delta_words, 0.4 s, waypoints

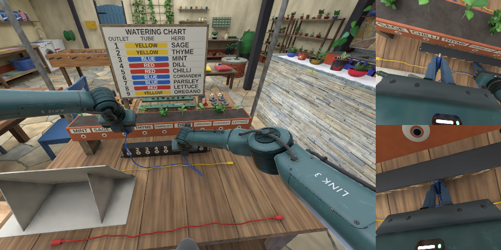R -20 539 530, -5 87 50, 100 0 9, 13. L -247 363 480, -5 86 51, 100 1 9, 13. Base. Head 0 35. Camera 581, 0 58 82, 100 0 0

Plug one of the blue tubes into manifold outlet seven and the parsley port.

R left 1 up 1 away 3 tipaway 1 open 12 L right 0 close 13 B499500500 E495498
